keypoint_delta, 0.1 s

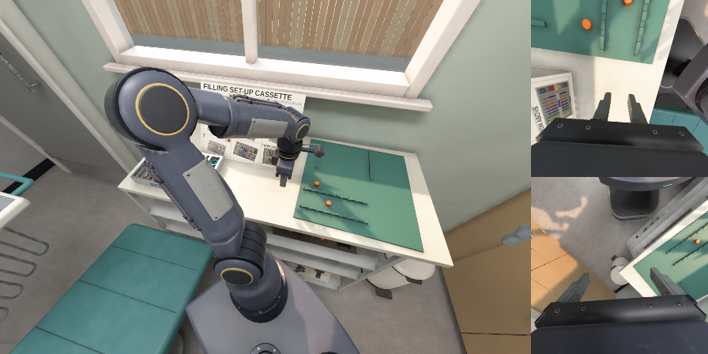R 450 312 68, 0 100 0, -62 0 78, 110. L 64 514 396, -1 100 0, -24 -1 -97, 30. Base. Head 52 52. Camera 621, 0 78 62, 100 0 0

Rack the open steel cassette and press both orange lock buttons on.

R500500500 L561501485503500500503499500 B500500500
